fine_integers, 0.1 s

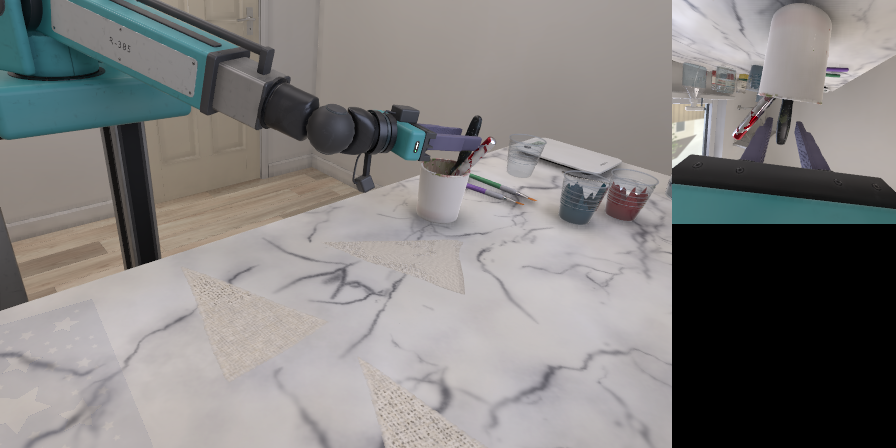R 639 493 147, 27 95 -13, -96 27 0, 41. Camera 1081 -229 394, -64 61 -47, 66 75 7
63860,49289,14676,-10891,14356,9474,4144

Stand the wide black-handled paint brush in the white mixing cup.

63403,47731,15174,-10885,14353,9477,4144
